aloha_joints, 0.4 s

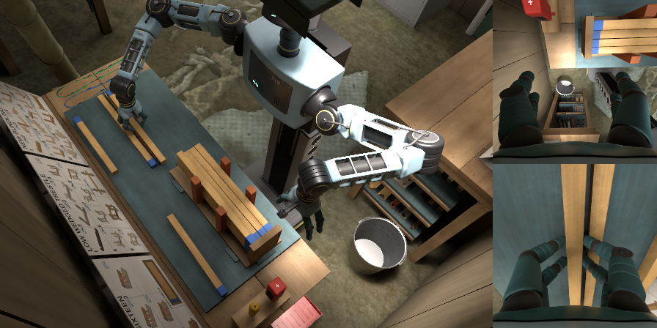R joints 78 67 -103 94 83 -66 30, 456 -370 71, 0 0 -100, 100 -2 0, 19, tips 18 -18 131, 19 18 131, -19 17 131, -19 -18 131. L joints 27 114 -10 123 -62 94 -67, 332 380 372, 0 0 -100, -5 -100 0, 112, tips 19 66 131, 19 -66 131, -19 -66 131, -19 66 131. Torso joints 804. Base. Camera 764 591 1414, -35 -35 -87, -77 64 5
[0.476, 1.993, -0.177, 2.141, -1.080, 1.632, -1.177, 1.00, 0.019, 0.066, 0.131, 0.019, -0.066, 0.131, -0.019, -0.066, 0.131, -0.019, 0.066, 0.131, 1.362, 1.173, -1.804, 1.639, 1.452, -1.150, 0.521, 0.17, 0.018, -0.018, 0.131, 0.019, 0.018, 0.131, -0.019, 0.017, 0.131, -0.019, -0.018, 0.131, 0.804, 0.000, 0.000, 0.000]

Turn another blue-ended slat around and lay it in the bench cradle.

[0.481, 1.994, -0.182, 2.143, -1.079, 1.632, -1.177, 1.00, 0.019, 0.066, 0.131, 0.019, -0.066, 0.131, -0.019, -0.066, 0.131, -0.019, 0.066, 0.131, 1.414, 1.213, -1.772, 1.695, 1.468, -1.229, 0.526, 0.03, 0.018, -0.006, 0.127, 0.019, 0.002, 0.124, -0.019, 0.001, 0.124, -0.019, -0.002, 0.125, 0.804, 0.000, 0.000, 0.000]
